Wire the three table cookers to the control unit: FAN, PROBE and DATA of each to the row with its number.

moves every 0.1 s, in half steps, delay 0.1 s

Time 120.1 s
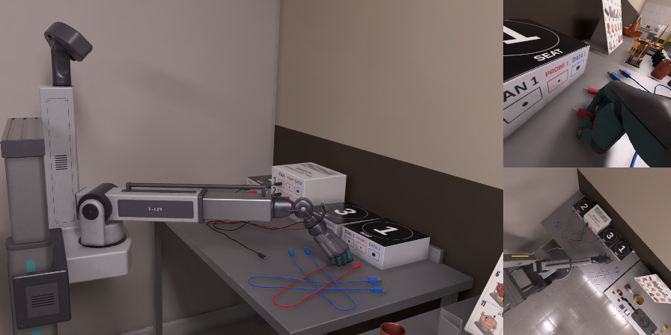C514 R580667620528592529564505423000t518535603i519558603m507535583r492530575l483532567e521623627

R502466500t500504497m500499496r500499496l501499496
R504460501500502500500m500499496r500499496l501499496
R506472501498510502500m500499496r500499496l501500496
R510482500498520502500m500499496r500499496
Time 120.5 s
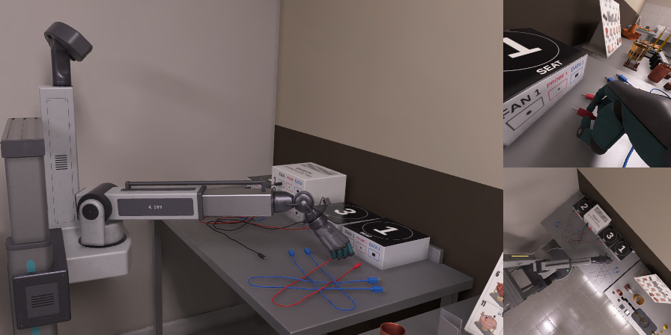C514 R580662620528592529564505423000t518536603i519559604m507533579r492529571l483531562e522617627

R510490500498524502500m500499496r500499496l500500497
R511494502498522502500m500499496r500500496
R513498503498514500500
R513502505m500500497r500500497l500501499
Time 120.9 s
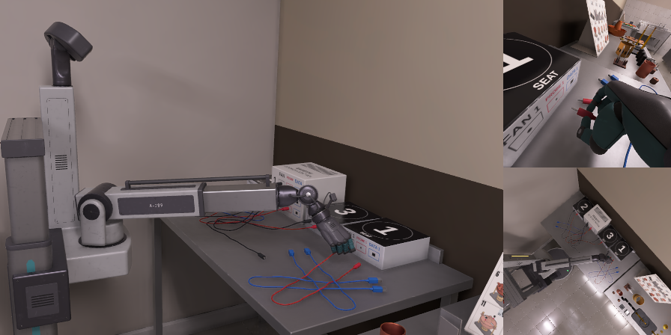C514 R582658620530592524550505414000t518536603i519559604m507532574r492528567l483530558e526614632

hold
R502502502
hold
hold
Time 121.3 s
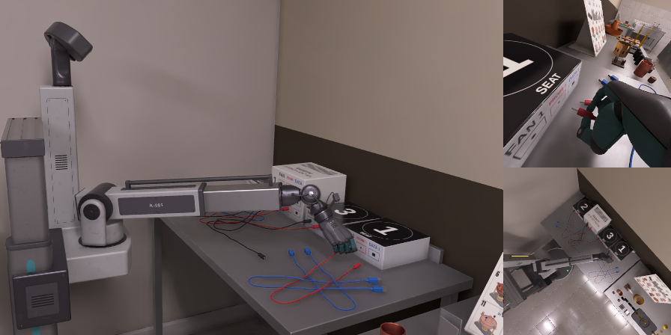C514 R584658620531592522548505413000t518536603i519559604m507532571r492528564l483531556e528615633

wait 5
R509500506500502500500
R519502512
R523502513502502502500
R523502511
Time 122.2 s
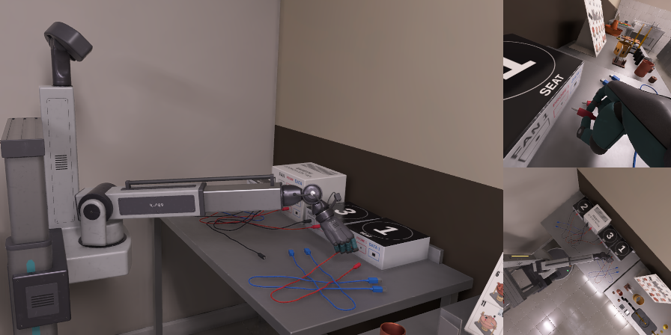C514 R586659622531592522548505412000t518536603i519559604m507532571r492528564l483531556e530615634

R516500509500502500500
R509500506
R507500505
R507500503
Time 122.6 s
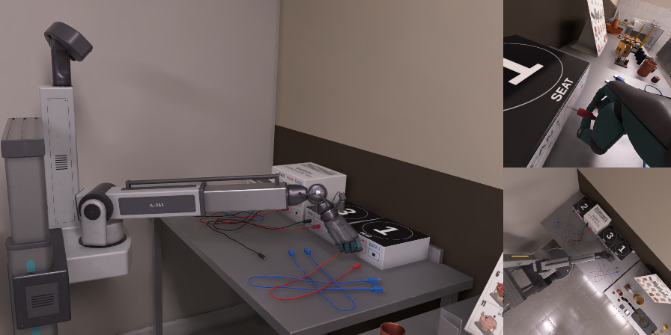C514 R590659624531592522546506412000t518536603i519559604m507532571r492528564l483531556e534615636

R507500503
R507500505
hold
Ri501492495m500500499r500501498
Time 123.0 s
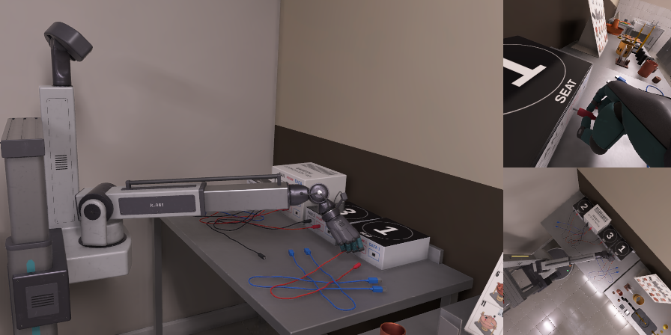C514 R591659624531592522546506412000t518536603i519559604m507532571r492528564l483531556e535615636

Rt501505496i502490494
Rt501507495i502489493
Rt501511493i503486491l501500501
R504500501t502516490i504482487
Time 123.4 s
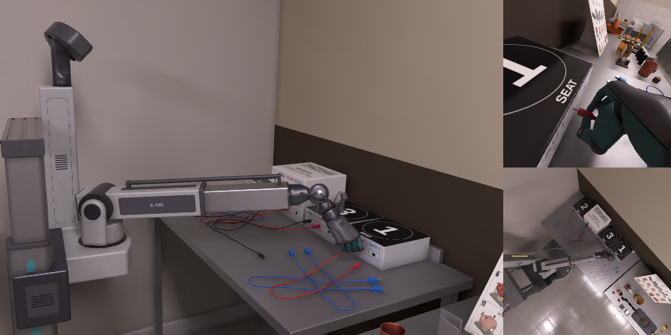C514 R591659624531592522546506412000t518536603i519559603m507532570r492529564l483531556e535615637

R507500505t502518488i504481485
R508500507t503521486i505479484
R509500506
R509502506i504480485
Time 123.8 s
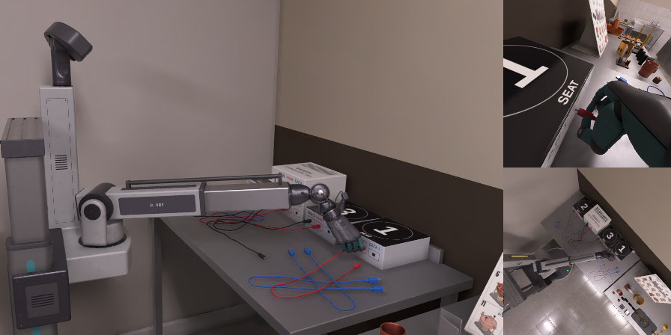C514 R592659625531592522546506412000t518536604i520558602m507532570r493529564l483531556e536615637

R510502508
R510502510
R512502510
R512502510
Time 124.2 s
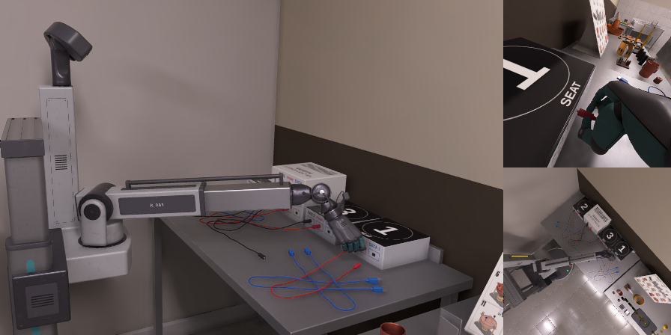C514 R593659625531592522546506411000t517536604i519557602m507532570r493529564l483531556e537615637

R510502510
hold
hold
R504502507
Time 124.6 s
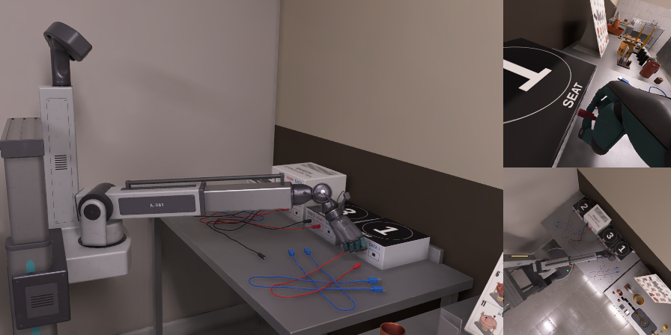C514 R594659625532592522546506411000t516537604i519558602m507532570r493529564l483531556e538615638

R501502504t504517490i503485490
R498502502t501506497i501494497r500500499
Rt499500500i500501500r500500499l500500499
R498500502t499499500r499500500l499500500
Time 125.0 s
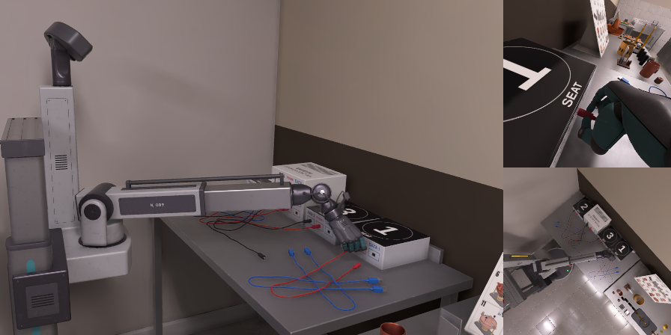C514 R593659625532592523546506412000t517536605i519559603m507532570r493529564l483531556e537615637

Rt499499500r499500500l500500501
R493492497t500498500i500499499r500500501l500500501
R487482495t500496500i500501500r501500500l501500500
R478474492500496500500t500493499i499505501m500501505r500500503l500500502
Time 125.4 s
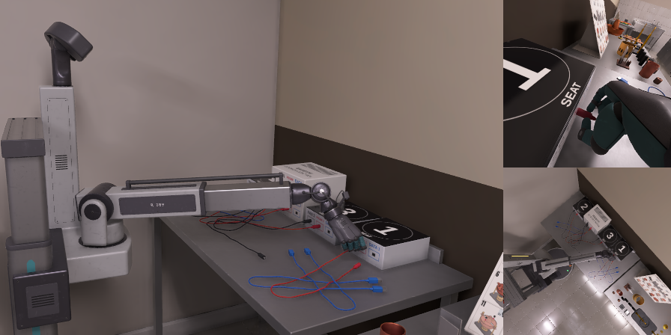C514 R592657625531592523546506412000t516535605i519560603m507532570r492529564l482531556e537614637

R471472490500492500500t501494500i499507502m500502510r499501506l501499506
R472478492500482500500t501496500m499503513l500500510
R473490498500472500500t501499500m499503510l500500505
R471498500500466500500m500501503r500500505l499501508
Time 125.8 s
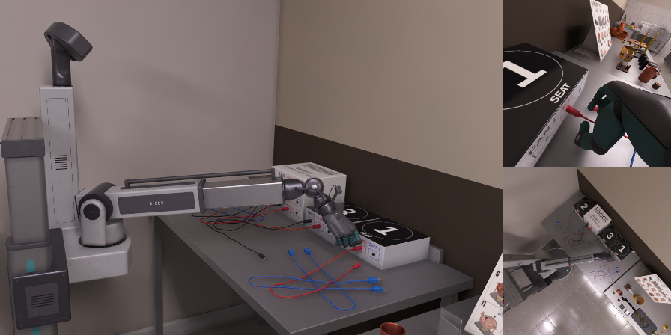C514 R587653623530592525553506415007t517528605i518567605m507534579r492529570l483531562e530610634

R469500500500464500500m500501503r500500505l500501506
R470502502502464500500m500501503l500501506
R469502500502464500500r500501503
R469502500502464500500m500501502l500501502
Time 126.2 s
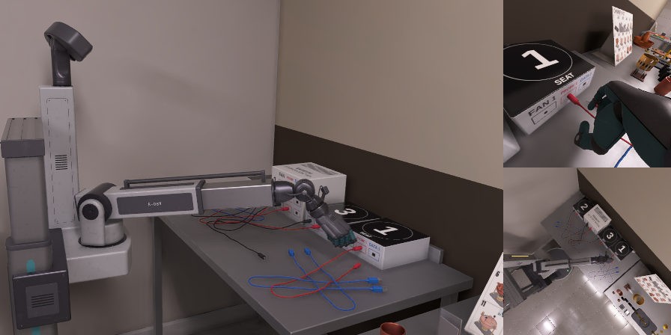C514 R580652624522592532573506432008t517528604i518567605m506535584r492530576l482531569e522610626

R469500500500464500500
R469500500500464500500
R470502502502464500500
R470502502502464500500
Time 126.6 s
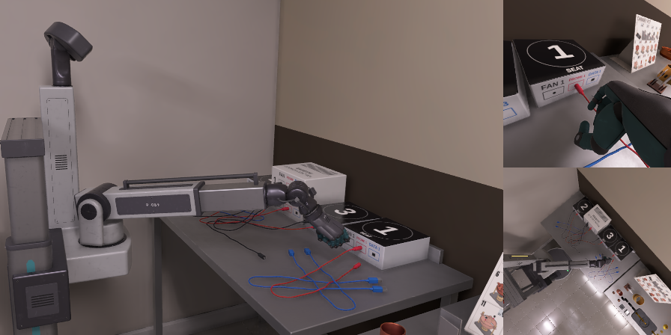C514 R572653624512592537591505458009t517528604i518567605m506536586r492531578l482532570e516610619

R470502502500464500500
R469502500500464502500
R469502500500464502500
R469500500502464500500
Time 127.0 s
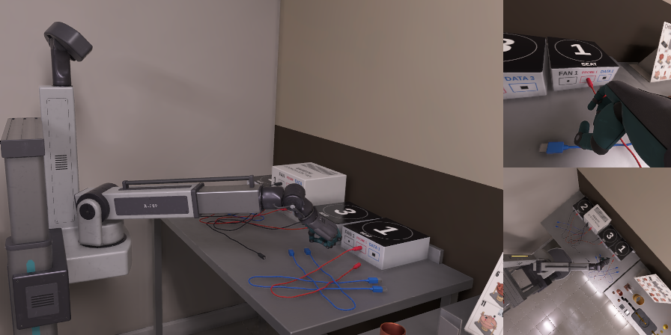C514 R564653625501592539599506485009t517528604i518567605m506536586r492531578l482532570e512611612

R470500502502464500500
R472502502500464502500
R472504502500464502500
R477512507500472502500
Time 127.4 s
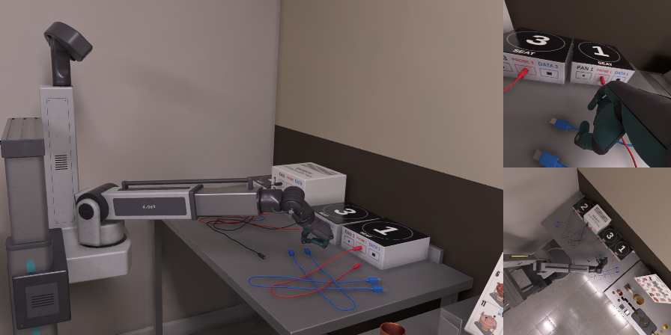C514 R558653625491592539599506509009t517528604i518567605m506536586r492531578l482532570e511611605

R482522510500480502500
R490526508500488500500
R495522507
R499514506
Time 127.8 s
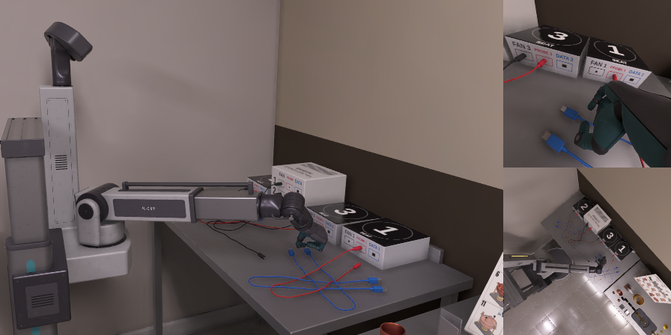C514 R553658626485592537596506526009t517528604i518567605m506536586r492531578l481532570e511614604

hold
hold
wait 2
R501500504 B499498500
R500500510 B499496500
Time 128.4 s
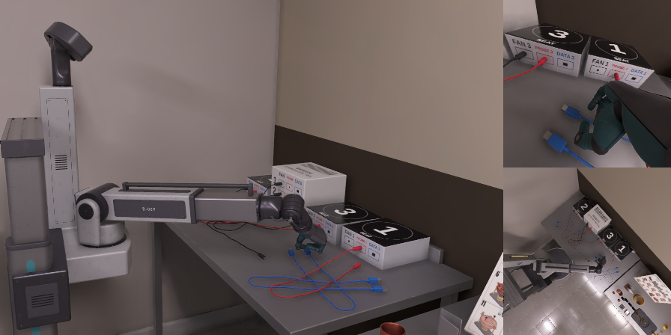C514 R553659627485592537596506526009t517528604i518567605m506536586r492531578l481532570e511616604

R501500512 B499495500
R499500516 B498493500
R498500519 B497491500
R498500521 B497490500
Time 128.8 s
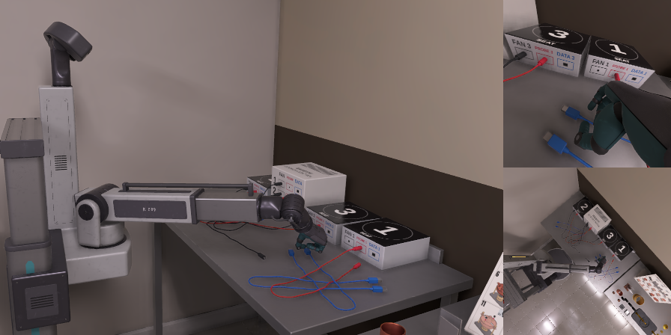C514 R553659627485592537597506526009t517528604i518567605m506536586r492531578l482532570e511616604

R499500525 B496488500
R500500527 B496487500
R498500527 B496486500
R496500531 B496486500
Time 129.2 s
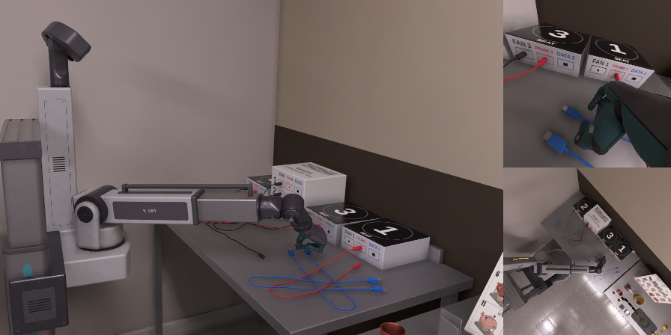C514 R553659627485592537597506526009t517528604i518567605m506536586r492531578l481532570e511616603

R496500529 B496485500
R498500531 B495485500
R498502531 B495485500
R496500531 B496485500
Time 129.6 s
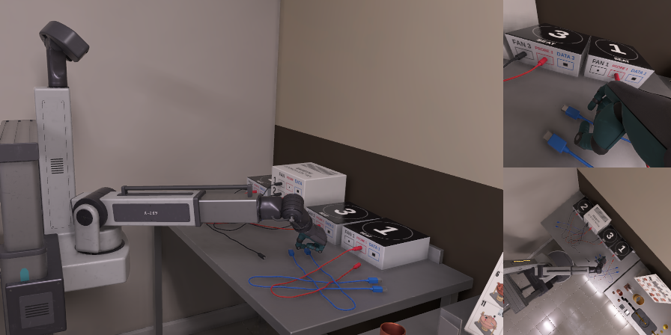C514 R553659627485592537597506526009t517528604i518567605m506536586r492531578l481532570e511616602

R498500529 B496486500
R500500529 B496487500
R498500527 B496488500
R497500525 B497488500
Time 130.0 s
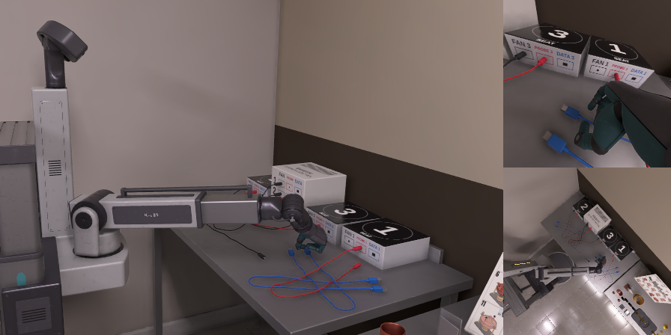C514 R553659627485592537597506525009t517528604i518567605m506536586r492531578l481532570e511616601

R498500521 B497490500
R499500516 B497492500
R499500515 B498493500
R500500510 B499495500
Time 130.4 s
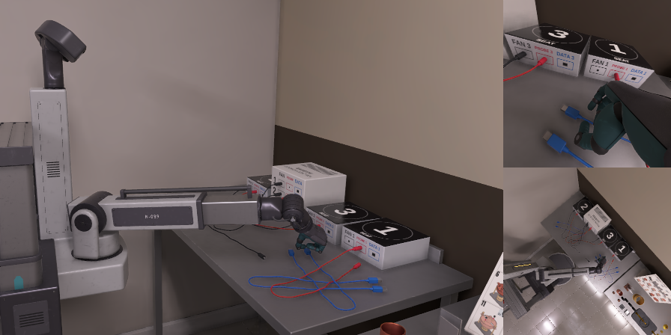C514 R553659627485592537597506526009t517528604i518567605m506536586r492531578l481532570e510616600

R501502506 B499497500
hold
R500500502
hold
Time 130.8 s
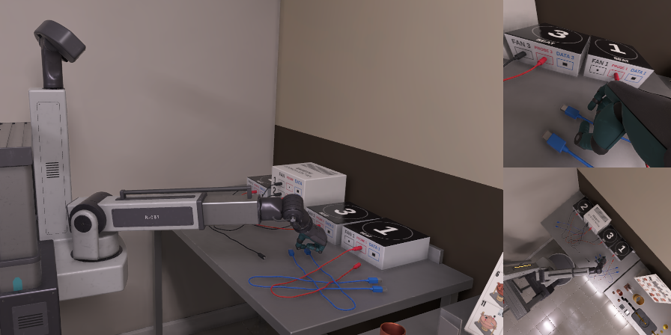C514 R553659627485592537597506525009t517528604i518567605m506536586r492531578l481532570e510616600

hold
hold
R500504508
R499510516500502500500
R500516527
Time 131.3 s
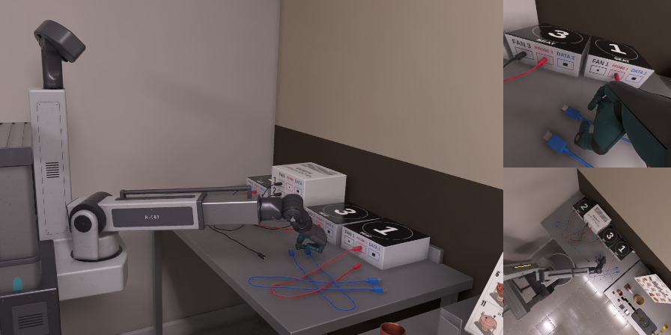C514 R553659627485592537597506526009t517528604i518567605m506536586r492531578l481532570e510616601

R499520533500502502500
R501524524
R501524512500502500500
R501522504
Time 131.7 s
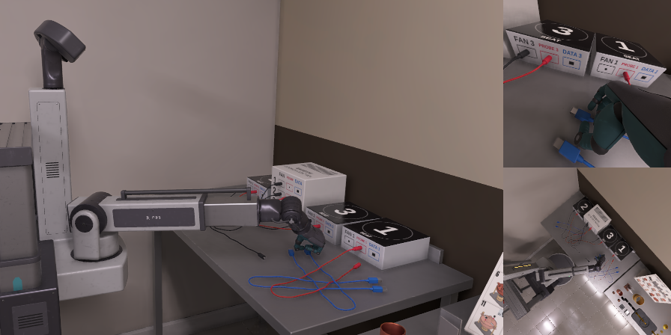C514 R553664633485592537597507524009t517528604i518567605m506536586r492531578l481532570e510620606

R500518500
hold
R500504500i499500501
Rt500502500i499499501
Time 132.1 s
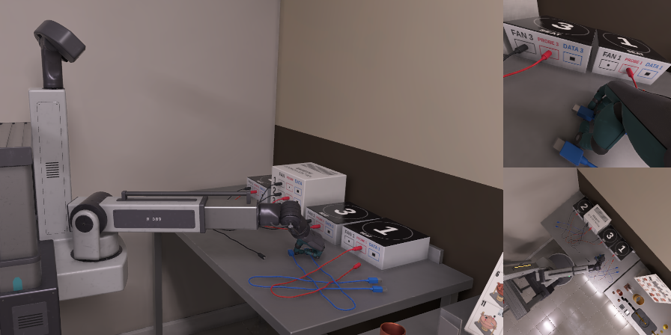C514 R553667634485592537597506523008t517528604i518567604m506536586r492531578l481532570e509622606

Rt500505500i500496501
Ri500496500
Ri500496500
Rt500502500i500496500
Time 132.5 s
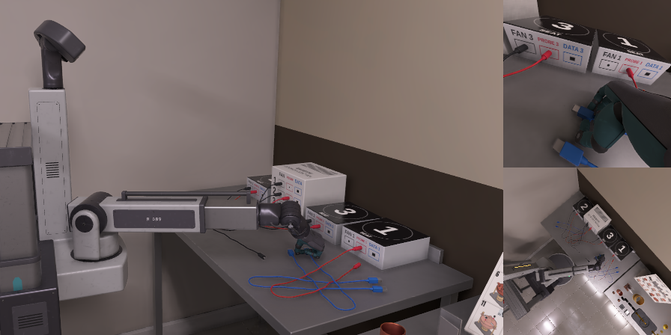C514 R553667634485592537597506523003t517532604i518563604m506536586r492531578l481532570e509623606

Ri500496500
Rt501500498i501498499
Rt501508495i501492496m500499497r500500497l501500497
Rt502514492i503487492m500498496r500499496l502499496
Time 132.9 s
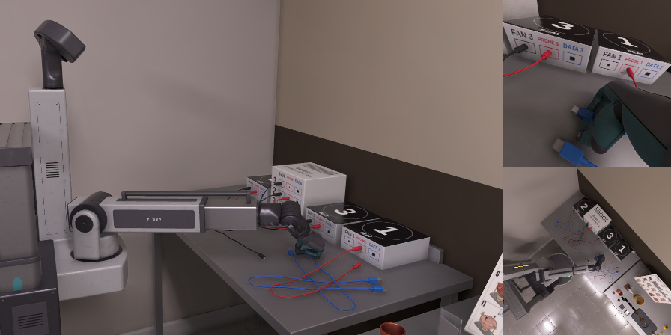C514 R553667634485592537597506523001t517532604i519561604m506536586r492531578l481532570e509623606

Rt501511494i502490494m500498496r500499496
R502498500t501505497i501495497m500498496r500499496l502500496
R502490500i501496498m500498496r500499496l502500496
R500480500m500499496r500499496
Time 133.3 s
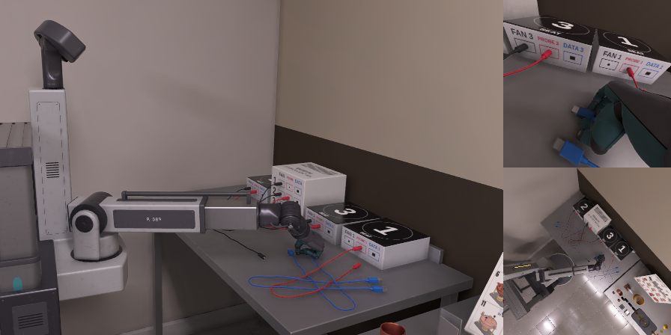C514 R553667634485592537597506523000t518534604i519560603m506534582r492530574l483531566e509623606

R501468504500502500500t500504497i501494497m500499496r500499496l501499496
R504464507500504500500m500499496r500499496l500499496
R504472509500514500500m500499496r500499496
R504482509500524500500m500499496r500499496l500500497
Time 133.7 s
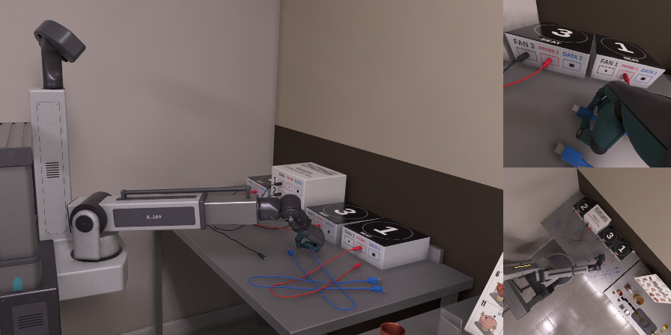C514 R553661634486592537597506522000t518535604i519561604m507533577r492529570l484530561e509617607

R503486514500530500500m500499496r500500496
R503488516500532502500
R506488517500534502500m500500497r499500497l500501499
R506488519500536500500t500505496i502492495r499501498
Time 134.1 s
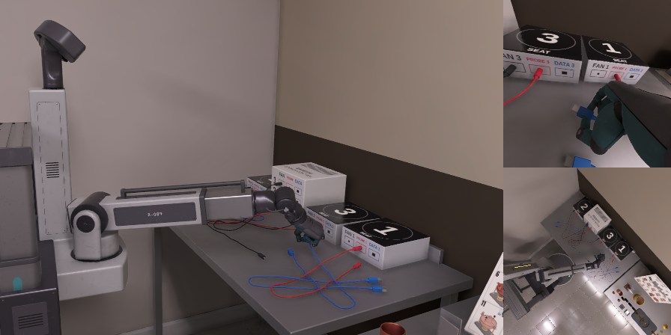C514 R554657637493591540600507501000t518535604i519561604m507532572r492528566l483530557e505614613

R504490520498534500500t500504497i502492496m500501498r500501498
R504492520498534500500t500506496i502491495r500501498
R506492519500534500500t500508495i501490494
R506494519500534502500t501510494i502488493
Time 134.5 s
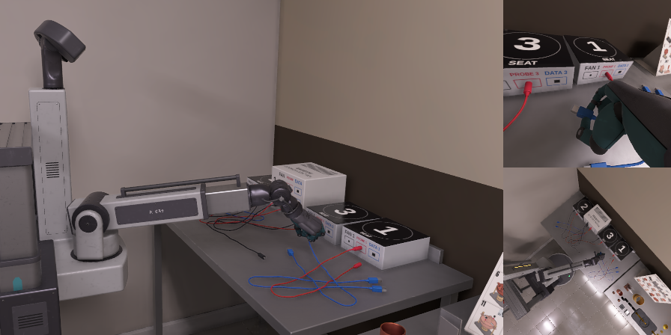C514 R555655641504592540596507474000t518535604i520561604m507532570r492529564l483531556e501612623

R507496521500534502500t501508495i502489494
R507496521500534500500t501509494i502488493
R507498521500536500500t501511493i499487492
R507498523500536502500t502513492i500486491
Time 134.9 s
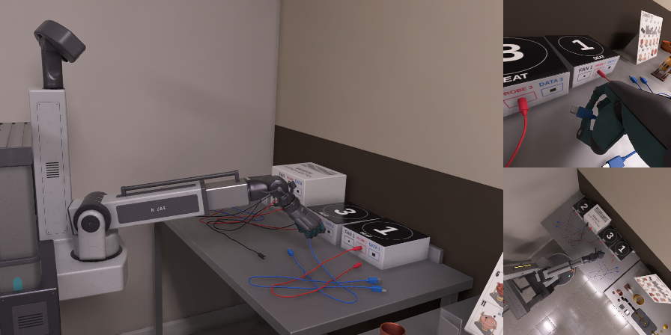C514 R557654645514591538586508450000t518535604i522560603m507532570r492529564l483531556e500611633

R507500523500534502500t502513491
R507500523500534502500t502517490i502483490
R507500523500534502500t501515491i503485491
R507500523500534500500t501510494i502489494l501500500
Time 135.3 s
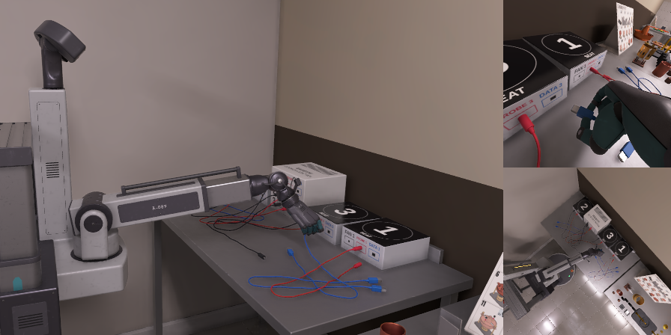C514 R558653650522591534569509429000t518535604i519560603m507532570r492529564l483531556e502610645

R506502519500532500500t501508495i501491495
R506504517500530502500t501507496i501492496
R507512515500522502500
R509518512500512500500
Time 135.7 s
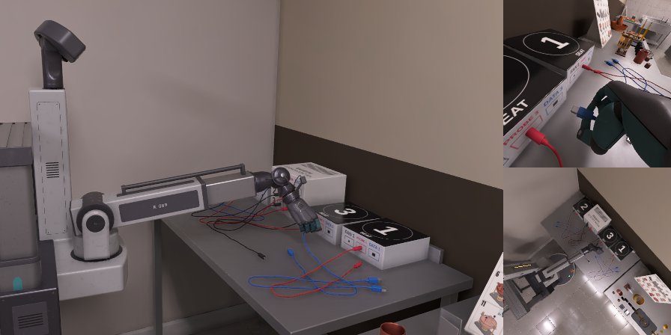C514 R559654655530591527550510414000t517535604i519560604m507532570r492529564l483531556e505610655

R509522506
R507522503
R504512501
hold
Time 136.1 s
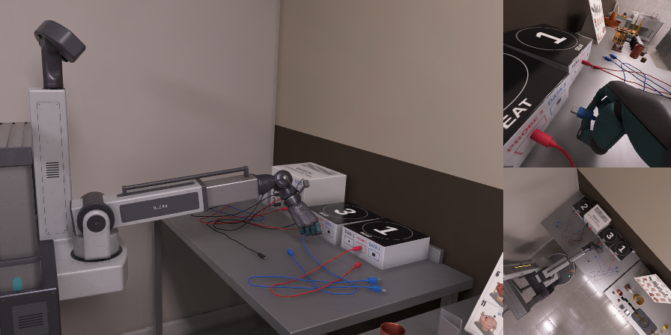C514 R561658656531591526545510411000t517535604i519560604m507532570r492529564l483531556e507614658

hold
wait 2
R502502500500502500500
R507502503
R511500504498502500500
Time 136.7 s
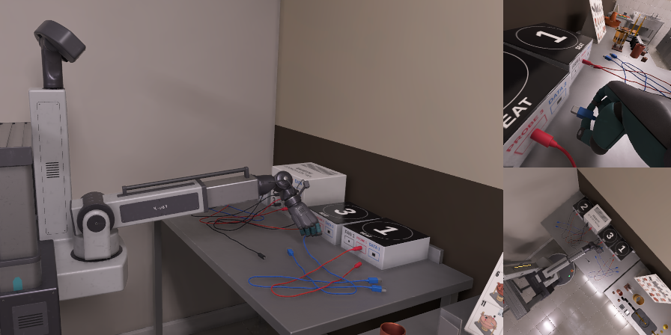C514 R561658656531591526544510411000t517535604i519560604m507532570r492529564l483531556e507614658

R520500506498504500500
R526500509498506500500
R524500507
R517500504500502500500
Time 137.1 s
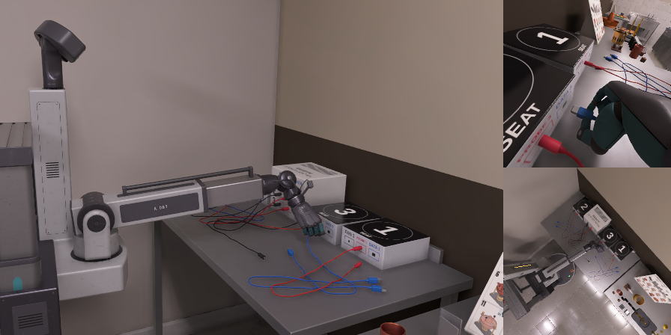C514 R565658658532592523542509410000t517535604i519560604m507532570r492529564l483531556e512614661

R511500504500502500500
R509500502
R507500503
R507500503
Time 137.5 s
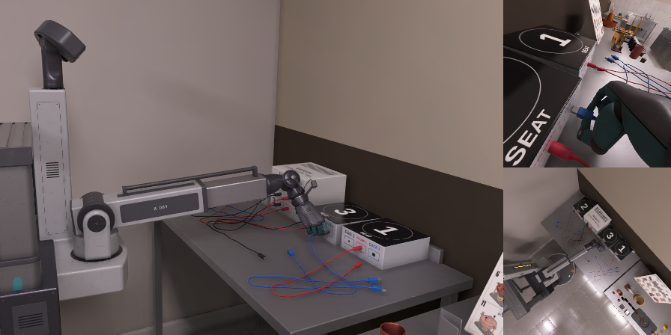C514 R568658659532592523541508409000t517535604i519560604m507532570r492529564l483531556e515614663

R507500503
R507502503
hold
Rt502509495i502489494l500500501
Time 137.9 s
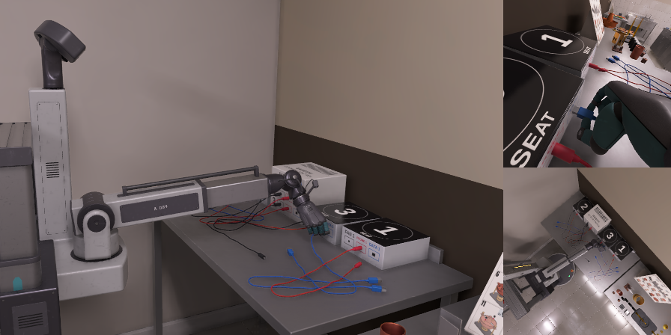C514 R569659659532592523541508409000t517535604i519560604m507532570r492529564l483531556e516614663

Rt502511494i502488493
Rt502513493i503486492
R504500501t503517490i504483489
R507500503t504521486i505479484l501500501
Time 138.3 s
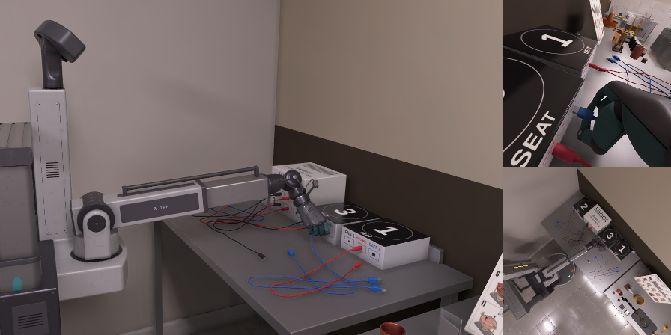C514 R569659659532592523541508409000t517535604i519560604m507532570r492529564l483531556e516615663

R509500504t504522485
R509502506i505479484
R511502506
R511502506
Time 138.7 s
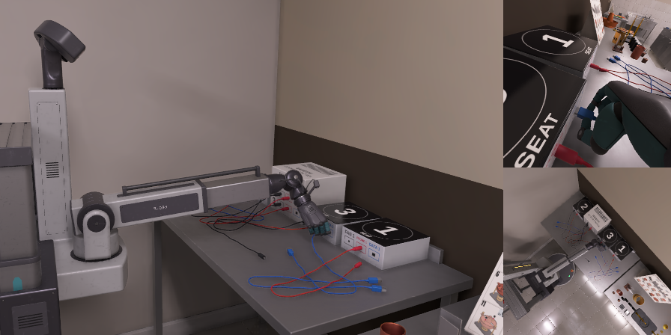C514 R570659660532592523540508409000t517535604i519559604m507532570r492529564l483531556e517615664

R514502507
R514502509
R514502509
R514502509
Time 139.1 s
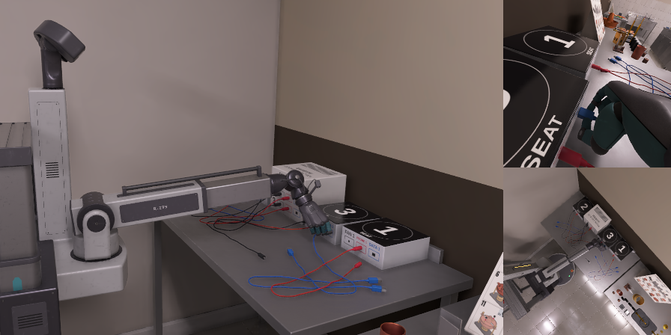C514 R572659660532592523540509409000t516535604i519559604m507532570r492529564l483531556e518615664

R514504509
R512504510
hold
hold
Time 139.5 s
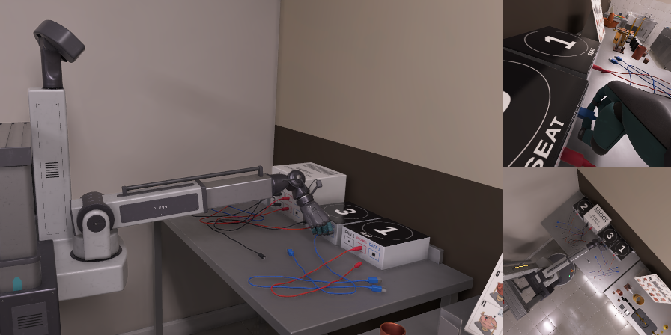C514 R573659660533592523540508409000t516535604i519560604m507532570r492529564l483531556e520615664

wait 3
R506502509
hold
hold
R499502506
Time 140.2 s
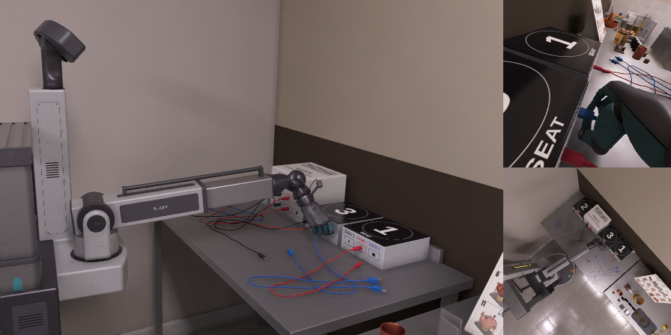C514 R573659661532592523540509409000t516535604i519560604m507532570r492529564l483531556e520615665

R497502503t504516490i503484489
R497502503t501505498i501495498r500500499l501500500
R498500502t499500500i500501500r500500501l500500499
Rt498499500r499500500l500500501
